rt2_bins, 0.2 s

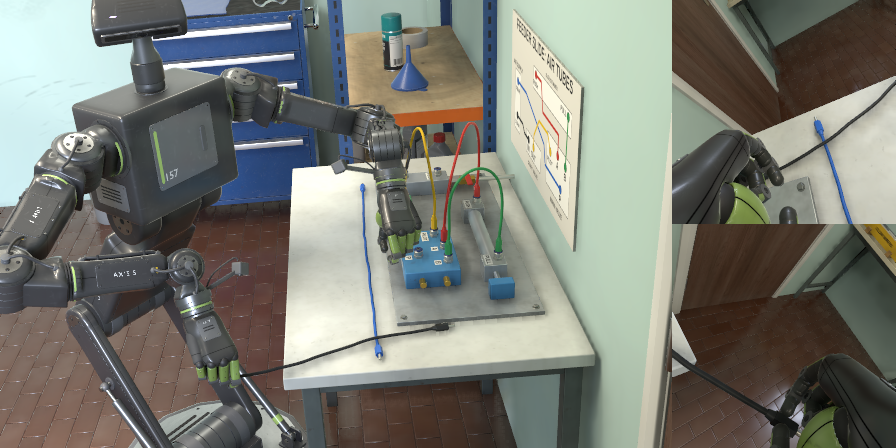R 425 -258 847, -8 3 -100, 93 -36 -9, 2, tips 19 34 107, 19 57 108, 7 45 63, -10 43 56, -22 42 51. L 513 128 944, -12 -5 -99, -81 58 7, 11, tips 18 -28 107, 17 -66 108, 7 -44 74, -10 -41 66, -22 -39 60. Base. Camera 1440 -1067 1802, -59 67 -46, 77 63 -8

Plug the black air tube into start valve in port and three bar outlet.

0 138 115 128 128 127 136 255 128 128 128 128 128 128 128 128 128 128 128 128 128 128 128 153 116 107 134 126 132 226 128 128 128 128 128 128 128 128 128 128 128 128 128 128 128 128 128 128
